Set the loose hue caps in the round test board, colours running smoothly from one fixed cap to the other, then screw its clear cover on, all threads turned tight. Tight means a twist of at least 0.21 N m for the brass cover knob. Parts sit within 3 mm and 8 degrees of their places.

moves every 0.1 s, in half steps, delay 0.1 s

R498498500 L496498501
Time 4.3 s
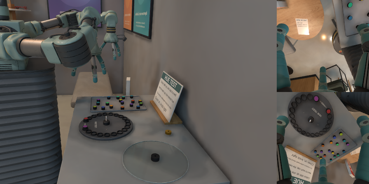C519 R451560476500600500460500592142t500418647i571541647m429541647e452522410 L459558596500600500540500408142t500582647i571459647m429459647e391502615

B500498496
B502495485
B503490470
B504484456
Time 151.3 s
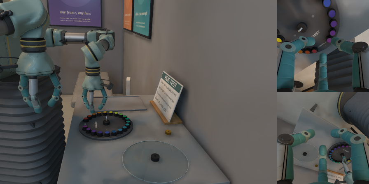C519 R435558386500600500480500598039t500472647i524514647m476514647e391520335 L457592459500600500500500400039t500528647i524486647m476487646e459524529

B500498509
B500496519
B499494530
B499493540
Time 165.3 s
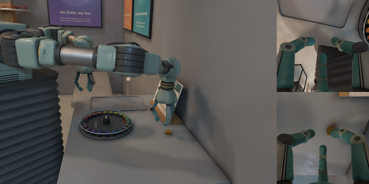C519 R538606460499600500596501472039t500472646i524513646m476514646e495529408 L434592525500600500579500439039t500528647i524486647m476487646e379525570

R516526497500472498500
R504512499500482498500
R498504498
hold
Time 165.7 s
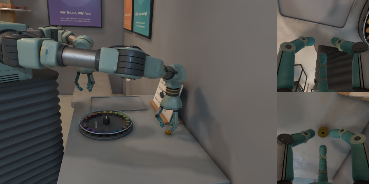C519 R541611460500600500599500487039t500472646i524513647m476514646e495531410 L434592525500600500579500439039t500528647i524486647m476487646e379525570

hold
hold
R498516500500506500500
R498532500500510500500
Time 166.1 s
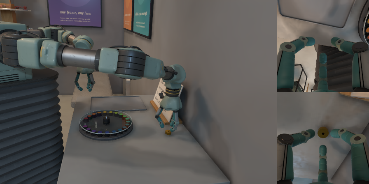C519 R541611459500600500599500486039t500472646i524513646m476514646e495532410 L434592525500600500579500439039t500528647i524486647m476487646e379525570

R498536500500510500500
R498526500t500503500i496498500m503498500
R498514500t500511500i490495500m509494500
Rt500509500i493496500m507496500
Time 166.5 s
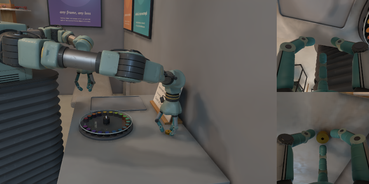C519 R541617460500600500598500482033t500476646i521512647m479512647e495535411 L434592525500600500579500439039t500528647i524486647m476487646e379525570

Rt500504499i494497498m506496498
Rt500508496i487492493m513493493
Rt500515493i480488488m520488488
Rt500516492m520489488
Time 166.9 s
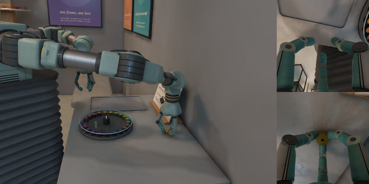C519 R541618460500600500598500482022t500480646i516509646m483509645e495535411 L434592525500600500579500439039t500528647i524486647m476487646e379525570

R496482499m519490489
R494468499500498500500t500515493
R486446500500488500500
R472434505500476500500t500514493e499462484
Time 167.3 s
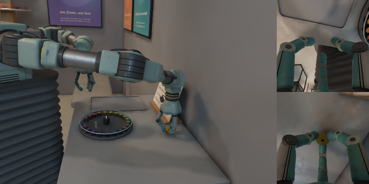C519 R541614460500600500599500484021t500481645i516509646m483509645e495533410 L434592525500600500579500439039t500528647i524486647m476487646e379525570

R447428509500466500500e497454470
R425434513500460500500
R405446514500458500500
R395460516500456500500
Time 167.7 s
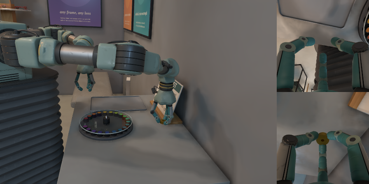C519 R530603462500600500600500506021t500481645i516509646m483509645e494526403 L434592525500600500579500439039t500528647i524486647m476487646e379525570

R389474517500454500500
R387486517500452502500
R387492517500450502500
R387496517500450502500
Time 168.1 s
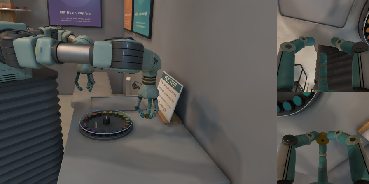C519 R512600465501600500594499533021t500481645i516509646m483509645e493524399 L434592525500600500579500439039t500528647i524486647m476487646e379525570

R386496520500452500500
R386496520498452500500
R386496520498452500500
R387496517500452502500
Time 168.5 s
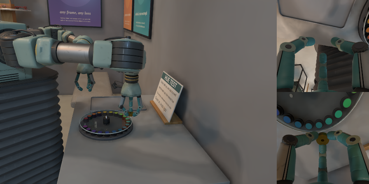C519 R493600468501600500581500559021t500481645i516509646m483509645e493523400 L434592525500600500579500439039t500528647i524486647m476487646e379525570

R391498517500454502500
R399498515500456502500
R413498513500460500500
R431500510500464500500
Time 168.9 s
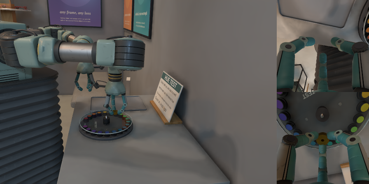C519 R475600471500600500562500578021t500481645i516509646m483509645e495523406 L434592525500600500579500439039t500528647i524486647m476487646e379525570

R450502507500476500500
R466504506500486502500i482488489
R482502503500486502500
R490500502500482502500
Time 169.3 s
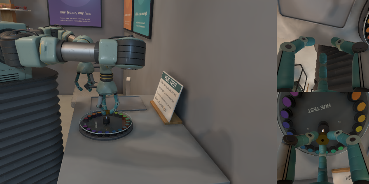C519 R469601472500600500552500585021t500481645i516509646m484509645e495524410 L434592525500600500579500439039t500528647i524486647m476487646e379525570

R496498501500484500500
hold
R498496500
hold
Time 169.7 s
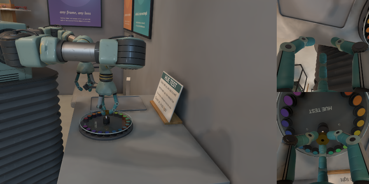C519 R469601472500600500546500589021t500481645i516509646m484509645e495523410 L434592525500600500579500439039t500528647i524486647m476487646e379525570

hold
R498498498
R496504499
R496508499
R496512501
R498512500
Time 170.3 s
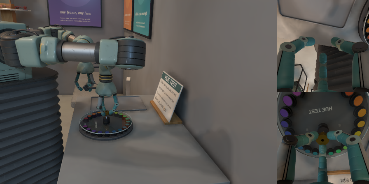C519 R469603472500600500546500589021t500481645i516509646m484509645e495524410 L434592525500600500579500439039t500528647i524486647m476487646e379525570

R498512500
R498512498
R498510500
hold
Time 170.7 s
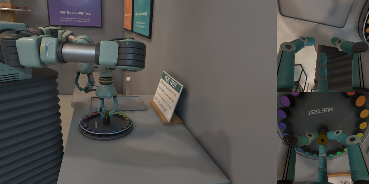C519 R469605472500600500546500589021t500481645i516509646m484509645e495526411 L434592525500600500579500439039t500528647i524486647m476487646e379525570

hold
R496496499t500515493m518489490
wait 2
R496496499500544500500
R498496498500590500500
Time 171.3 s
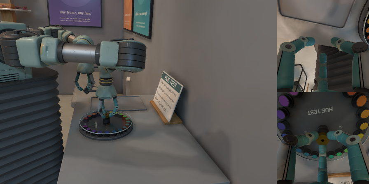C519 R469606472500600500547500588021t500481645i516509646m483509646e495526411 L434592525500600500579500439039t500528647i524486647m476487646e379525570

R498498498500624500500
R498498500500634500500
R496498501500636498500
R496496499500636500500
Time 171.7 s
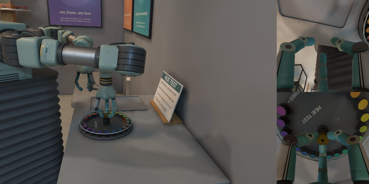C519 R469606472500600500593500538021t500481645i516509646m483509646e495531410 L434592525500600500579500439039t500528647i524486647m476487646e379524570

R496496499500636500500e498520498
R496498499500638500500
R496498499500638500500
R496498499500638500500
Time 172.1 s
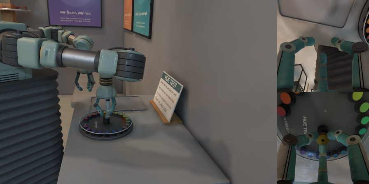C519 R469606472500600500591500459021t500482645i516509646m484510646e495534409 L434592525500600500579500439039t500528647i524486647m476487646e379524570

R496498499500636500500
R496498499500636500500
R496498501500636500500
R496498501500636500500m517487490
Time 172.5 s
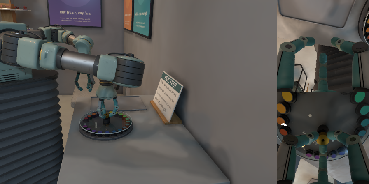C519 R469606472500600500534500406021t500481645i517509646m484510646e494539407 L434592525500600500579500439039t500528647i524486647m476487646e379525570

R496498501500638500500
R496498501500638500500
R496498501500636500500
R496498501498636500500
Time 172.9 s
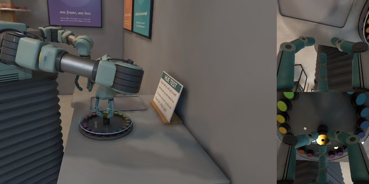C519 R469606472500600500455500411021t500481645i517509646m484509646e493544406 L434592525500600500579500439039t500528647i524486647m476487646e379525570

R496498501498636500500
R496498501500636500500
R496498501500636498500
R496498501500636498500
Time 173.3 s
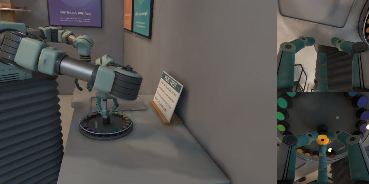C519 R469606472500600500405500470021t500481645i517508646m484509646e492549406 L434592525500600500579500439039t500528647i524486647m476487646e379525570

R498498500500638500500
R498498500500638500500
R498498500500638500500
R498498500500636500500
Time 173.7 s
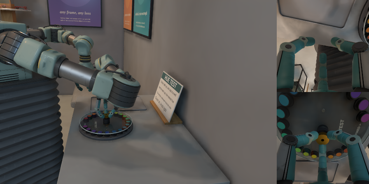C519 R469606472500600500412500548021t500481646i516508646m484508646e490555406 L434592525500600500579500439039t500528647i524486647m476487646e379525570

R498498498500636500500
R496498499500628500500t500512494i486492492m513491492
R498496498500592500500t500504498i495497498m505497498
R498496498500542500500t500499500i501500500m499500500
